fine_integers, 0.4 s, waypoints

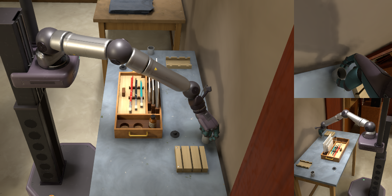R 762 -238 46, 0 0 -100, 71 -71 0, 36, tips 15 20 124, 24 71 126, 6 71 125, -10 40 62, -21 40 56. Base. Camera 446 -1165 1108, 3 74 -67, 100 -2 2
76222,-23821,4631,29003,12004,6,3551,1493,2032,12419,2356,7089,12561,582,7078,12531,-979,4022,6232,-2095,4013,5611,0,0,0

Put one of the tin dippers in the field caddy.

76097,-23811,6270,29063,11879,-11,2073,1594,3450,12145,2253,6189,12355,595,6386,12338,-973,4109,5754,-2126,4094,5291,-5,12,-1
